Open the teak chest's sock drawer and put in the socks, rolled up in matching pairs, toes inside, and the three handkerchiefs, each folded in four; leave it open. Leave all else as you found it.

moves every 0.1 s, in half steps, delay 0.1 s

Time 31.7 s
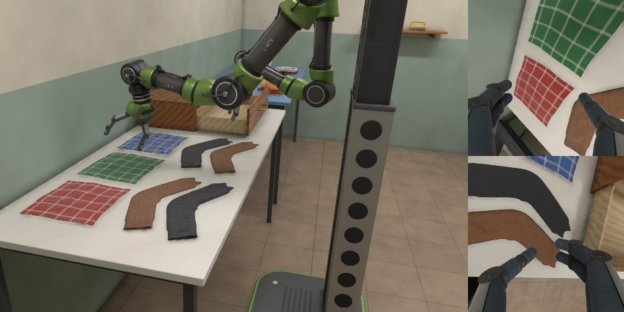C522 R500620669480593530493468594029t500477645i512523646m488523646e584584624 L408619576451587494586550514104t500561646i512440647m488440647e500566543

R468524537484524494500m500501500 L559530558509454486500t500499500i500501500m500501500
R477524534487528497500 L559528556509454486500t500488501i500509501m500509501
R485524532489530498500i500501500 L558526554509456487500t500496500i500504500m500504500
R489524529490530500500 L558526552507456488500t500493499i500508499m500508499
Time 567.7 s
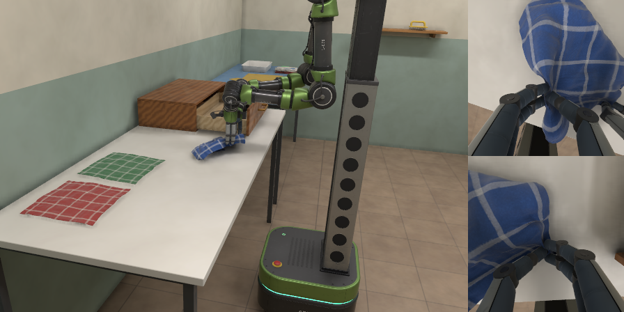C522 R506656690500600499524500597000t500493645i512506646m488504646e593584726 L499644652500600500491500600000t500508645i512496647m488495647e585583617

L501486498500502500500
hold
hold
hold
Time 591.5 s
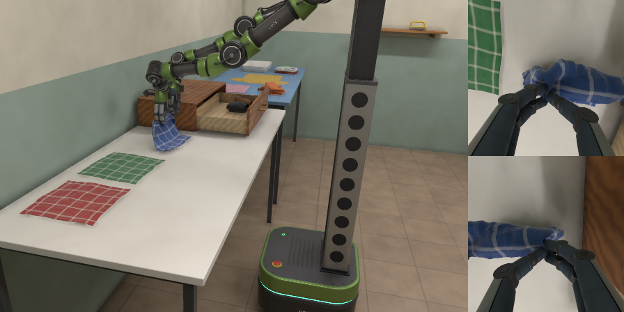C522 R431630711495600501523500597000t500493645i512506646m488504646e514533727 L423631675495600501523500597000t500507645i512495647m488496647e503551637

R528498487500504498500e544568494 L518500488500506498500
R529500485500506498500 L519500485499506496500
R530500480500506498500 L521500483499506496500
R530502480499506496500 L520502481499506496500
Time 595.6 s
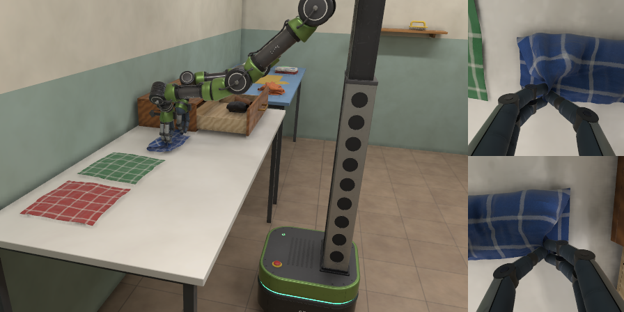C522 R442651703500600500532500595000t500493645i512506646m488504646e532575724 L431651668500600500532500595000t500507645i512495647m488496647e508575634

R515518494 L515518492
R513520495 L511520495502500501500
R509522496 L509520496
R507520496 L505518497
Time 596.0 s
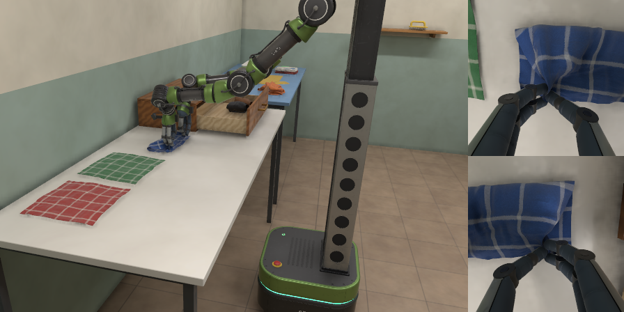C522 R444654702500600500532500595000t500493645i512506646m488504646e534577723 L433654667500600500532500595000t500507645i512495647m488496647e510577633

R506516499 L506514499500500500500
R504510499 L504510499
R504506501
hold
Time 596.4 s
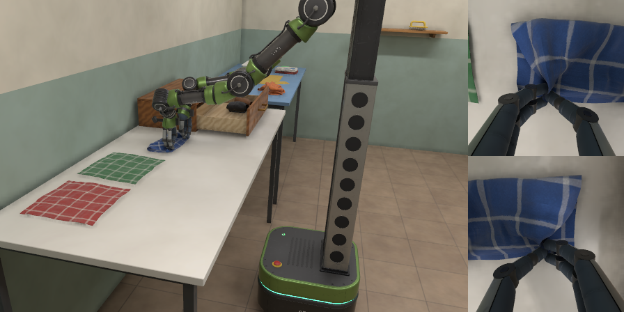C522 R445658701500600500532500595000t500493645i512506646m488504646e534576723 L433657666500600501532499595000t500507645i512495647m488496647e510577633

hold
hold
R506500501 L506504499
R508502500m500493497 L508506498i500511495m500510495
R509502502t500506497i500496498m500496498 L507506496t500491496i500507497m500506497
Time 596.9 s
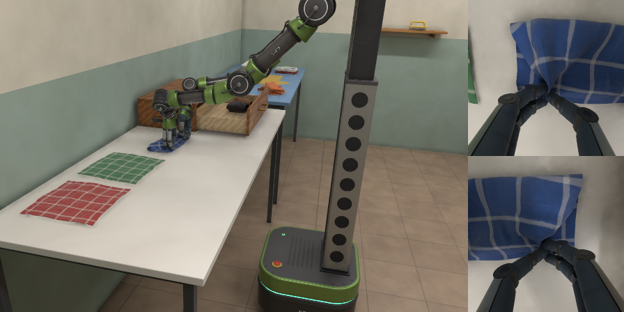C522 R445658701500600500532500595000t500493645i512506646m488504646e533576723 L433658666500600500532500595000t500507645i512495647m488497646e510577633

R507500504t500500499i500501499m500502499 L505502495t500498499i500501499m500499499
R506498507t500493500i500507500m500509500 L502502491t500507500i500492500m500491500
R506498509t500495501i500505501m500507501 L502502491t500504501i500495500m500494501
R506498509t500489501i500510501m500512501 L500498492t500511500i500488499m500487500
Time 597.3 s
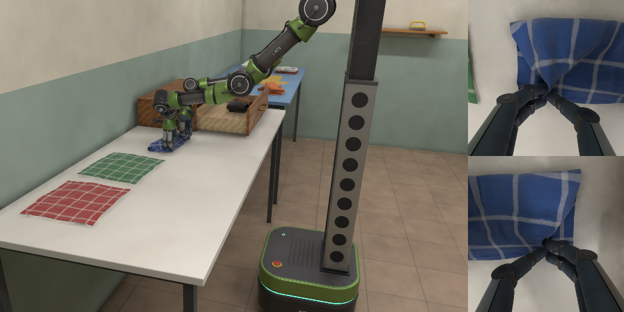C522 R446659702500600500532500595001t500490644i512509646m488508646e534577723 L434659665500600500532500595000t500510645i512492647m488493646e510577632

R506496509t500494501i500506501m500506501 L500496492t500507501i500495500m500493501
R506496507t500493500i500507500m500507500 L502496491t500513500i500492500m500488500
R504496507t500497500 L500496492t500509500i500496500m500495500
R506496507t500495500i500505500m500506500 L500496492t500510499i500493500m500494500
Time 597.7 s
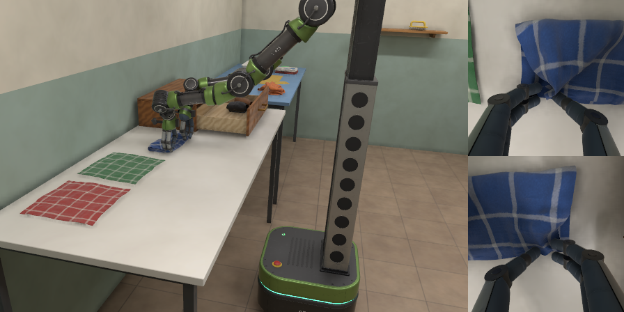C522 R446658703500600500532500595017t500482645i512516647m488516647e535578724 L433658664500600500532500595020t500520646i512484646m488482647e510577632

R506496509m500504500 L500498492t500503500m500496500
R506498509t500495500i500506500m500506500 L500496492t500502500i500494500m500495500
R506498509i500504500m500503500 L500496492t500502500i500493500m500494500
R504496507t500495500i500506500m500506500 L500496492t500503500m500495500
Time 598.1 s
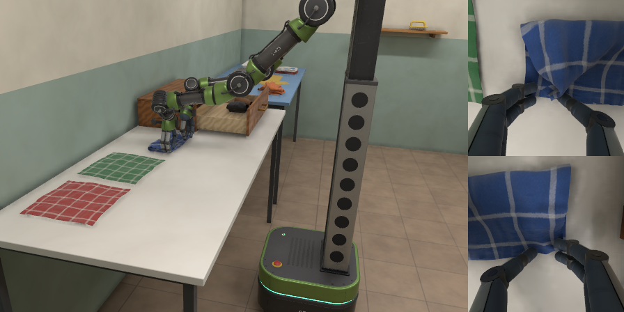C522 R447658704500600500532500595027t500477646i512522647m488522647e536579724 L433658662500600500532500595032t500526645i512478646m488477647e509577631

R506496507i500503500m500503500 L500496492t500503500i500495500m500495500
R504496507t500494500i500506500m500506500 L501496494t500504500i500496500m500495500
R506498509t500496500i500504500 L501496494i500497500
Lm500498500
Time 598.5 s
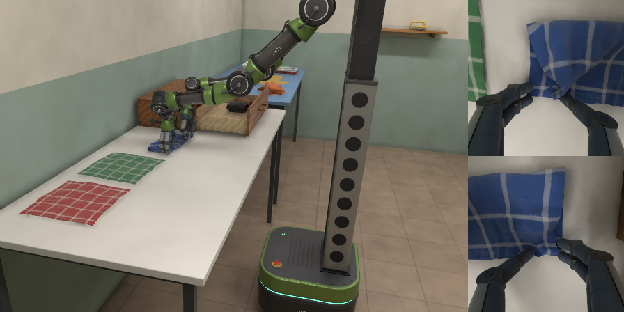C522 R447658705500600500532500595038t500472646i512527647m488527647e537579725 L432658661500600500532500595041t500530645i512472646m488471647e509577630

R505496503 L503496497
R502486501 L504486499
R502474501 L504476499
R502464501 L502464500
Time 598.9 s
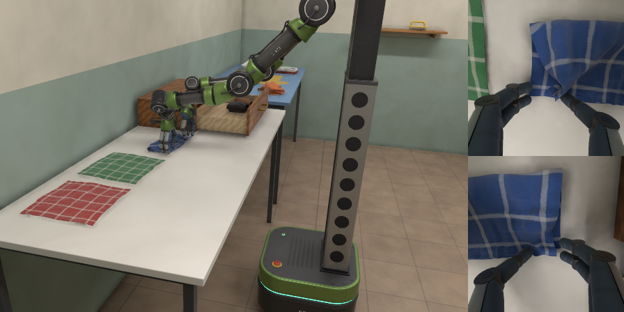C522 R447657706500600500532500595042t500470646i512529647m488529647e537580725 L432657661500600500532500595044t500531645i512470646m488470647e509577630

R504458501 L502456501
R504452501 L504450501
R502450500 L504450501
R502462500 L502462500
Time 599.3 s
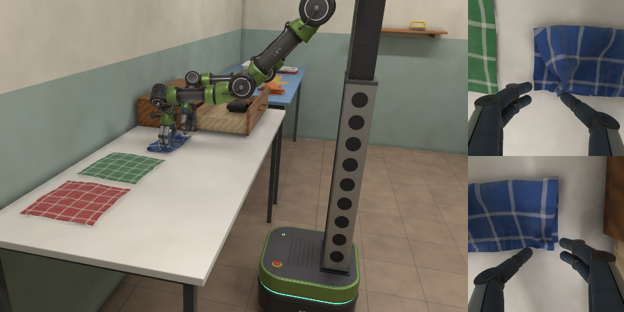C522 R448650706500600500532500595042t500470646i512529647m488529647e539581725 L432650661500600500532500595044t500531645i512470646m488470647e511579630

hold
hold
hold
hold
L504498501
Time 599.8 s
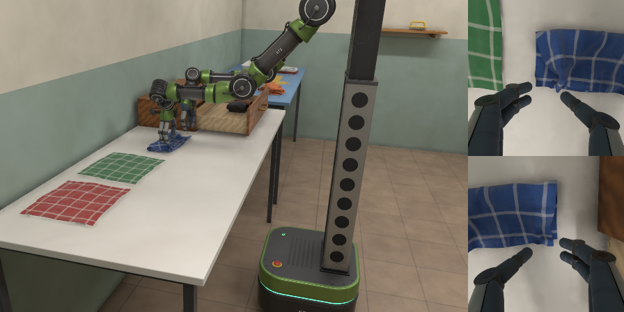C522 R448647706500600500532500595042t500470646i512529647m488529647e540581725 L432647660500600500532500595044t500531645i512470646m488470647e512579630

hold
R500496502 L503498503t500499500
R497496503 L502500510500498500500
R489494507 L502502516500496500500t500498500i500501500m500502500
R484492510 L504506524500494500500t500494499i500505499m500505499
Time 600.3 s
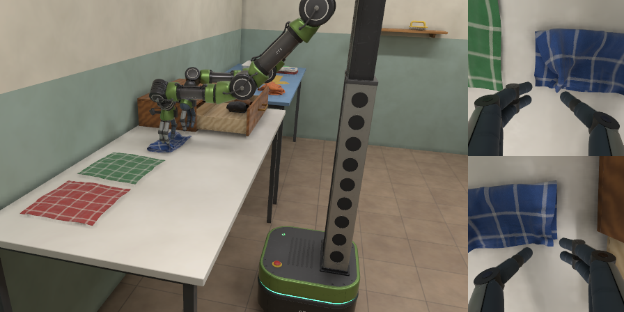C522 R447647706500600500532500595042t500470646i512529647m488529647e539581725 L432647661500600500532500595044t500531645i512470646m488470647e512579630

R480490511 L503510530500492500500t500499500i500501500m500501500
R476488512 L502514534500490500500t500494499i500505499m500505499
R474488512 L503520530500490500500t500501500i500500501m500500501
R472488511 L504528526500490500500t500496500i500503500m500503500
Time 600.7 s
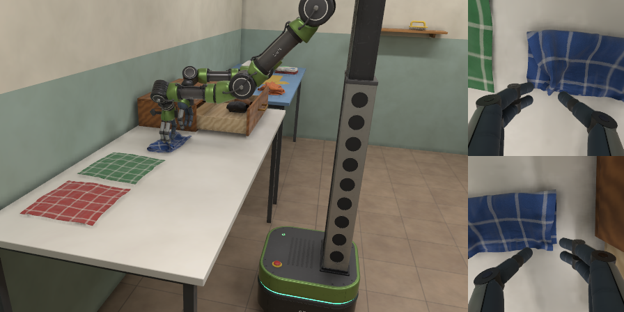C522 R444645708500600500532500595042t500470646i512529647m488529647e536578726 L432649665500600500528500596038t500527645i512473646m488473646e512579632

R471488509 L504534517t500500501i500501501
R473488507 L503534512500496502500t500497500i500502500m500503500
R477488508 L503528505t500501500i500500501m500501500
R485490506 L504524501t500501500i500501500
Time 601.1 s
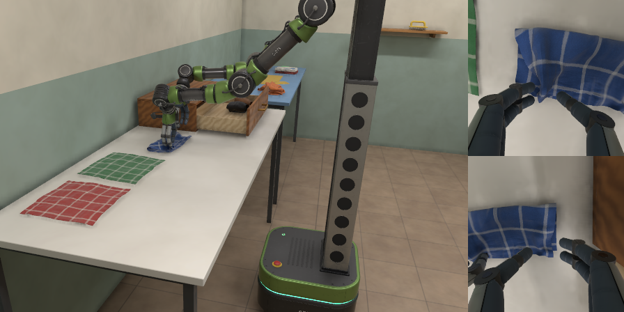C522 R439644709500600500532500595042t500470646i512529647m488529647e530572727 L432654669500600500524500597033t500525645i512475647m488475646e511578633

R491494504 L504516501m500499500
R496494501
hold
hold
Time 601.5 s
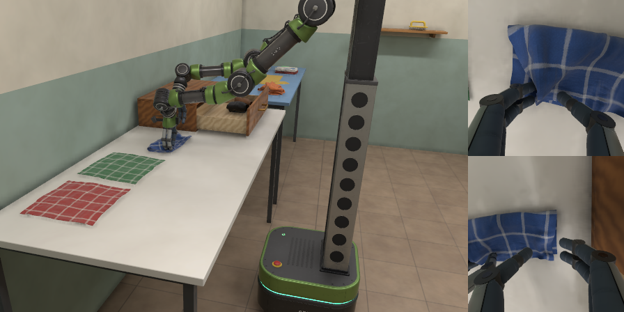C522 R436643710500600500532500595042t500470646i512529647m488529647e527569727 L433658669500600500523500597034t500526645i512476647m488476647e510577634

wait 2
L502500500
hold
L502502500
hold
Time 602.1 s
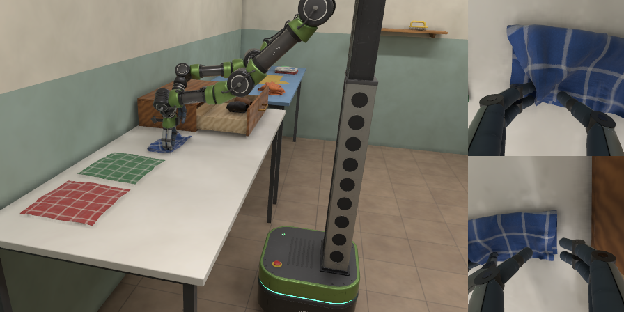C522 R436643710500600500532500595042t500470646i512529647m488529647e527569727 L432658669500600500523500597034t500526645i512476647m488475647e510577634

L504502499
hold
L504500499
Lt500502500i500497500m500497500
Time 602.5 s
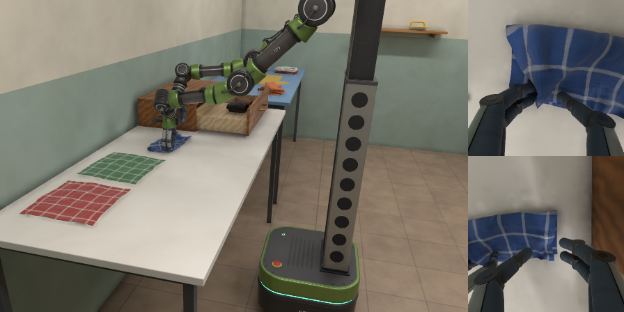C522 R436643710500600500532500595042t500470646i512529647m488529647e527569727 L432659669500600500523500597034t500526645i512476647m488475646e510577634

L501500498
L501500494t500505500i500495500m500493500
L500500492i500496500m500493500
L502500491t500506500i500494500m500490500
L502500491m500491501
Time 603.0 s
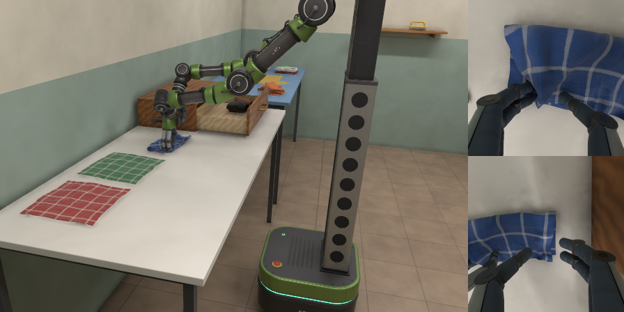C522 R436643710500600500532500595042t500470646i512529647m488529647e527569727 L432659668500600500523500597041t500530645i512472647m488472646e509577634

L502500491t500507501i500493500m500489501
L502500491t500507501i500494500
L502500491t500509500i500493500m500489500
L502500491t500508500i500496500m500491500
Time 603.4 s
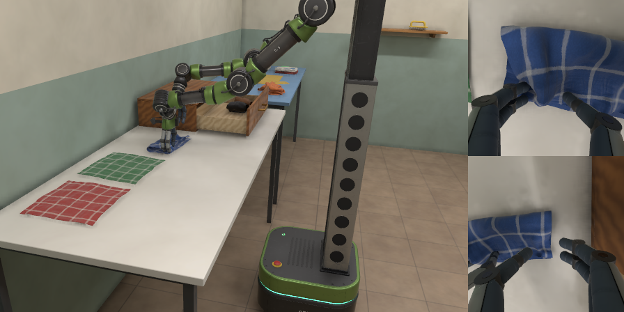C522 R436643710500600500532500595042t500470646i512529647m488529647e527569727 L432659667500600500523500597054t500536646i512465647m488464646e509577633

L502500491t500509499i500496500m500490500
L502500491i500497500
L502500493t500502500
Li500501500m500498500
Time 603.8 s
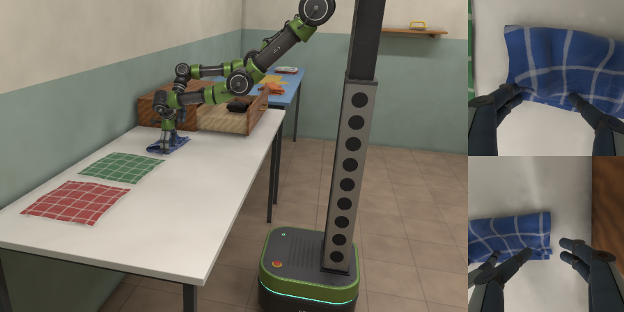C522 R436643710500600500532500595042t500470646i512529647m488529647e527569727 L431659666500600500523500597070t500545645i512461647m488455646e509577632

Lt500492500i500506500m500506500
Lt500487499i500510499m500511500
Lt500485499i500511499m500513500
Lt500488499i500510499m500512500
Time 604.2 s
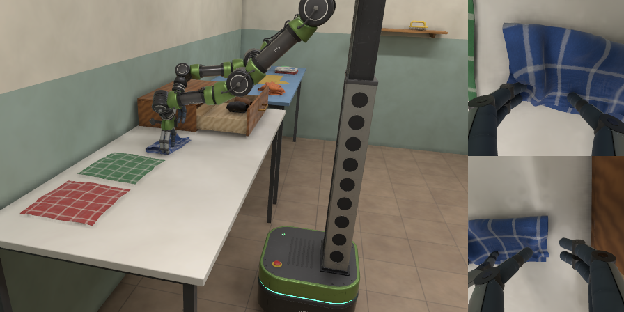C522 R436643710500600500532500595042t500470646i512529647m488529647e527569727 L431659665500600500523500597062t500540645i512464647m488458646e509577632

Li500507499
Li500505500m500507500
Li500504500
Lt500500501i500502501
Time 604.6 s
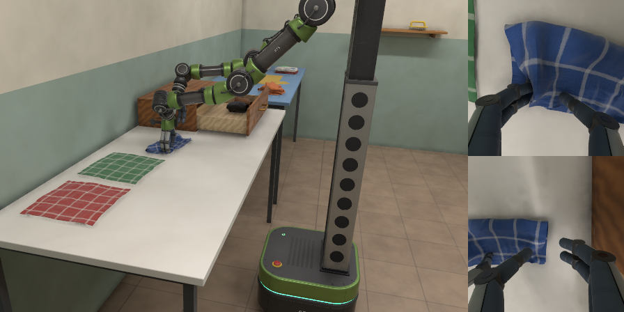C522 R436643710500600500532500595042t500470646i512529647m488529647e527569727 L431659665500600500523500597041t500529644i512474645m488468646e509577632

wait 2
Li500501500
hold
Lt500502500i500498500m500499500
L502498501t500508501i500491501m500494501
L502498500t500513501i500485501m500489501
L503498497t500513500i500485500m500489500
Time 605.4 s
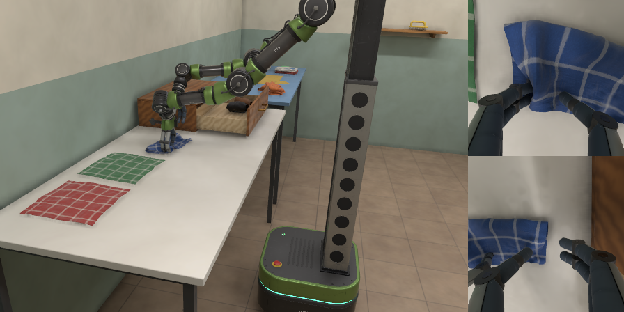C522 R436643710500600500532500595042t500470646i512529647m488529647e527569727 L431659665500600500523500597041t500530645i512474646m488470646e509577632

L502498493t500510500m500490500
L502498493m500492500
L500498492t500501500m500494500
L501498494
